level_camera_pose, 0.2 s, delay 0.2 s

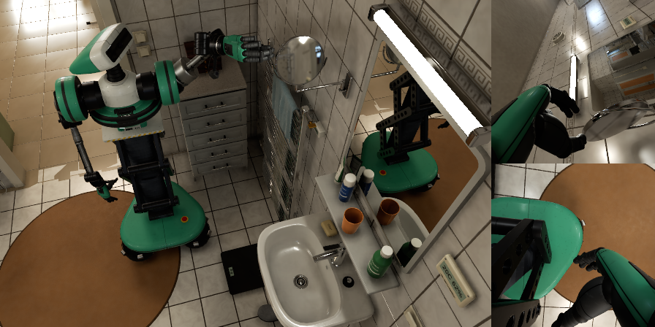R -780 1912 1282, 29 68 68, -13 73 -68, 96, tips 15 -12 123, 21 106 124, 4 106 125, -13 107 122, -28 104 102. L 56 767 1021, 98 0 18, -17 34 93, 36, tips 15 -21 124, 24 -72 125, 7 -72 126, -10 -41 66, -21 -39 60. Camera 2510, -1 79 61, 100 2 0
R305978571529568568487573432096t500500500i500500500m500500500r500500500l500500500 L514692505598500518483534593036t500500500i500500500m500500500r500500500l500500500

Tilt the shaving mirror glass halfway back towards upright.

R305978570 L515690506599500517484534593036
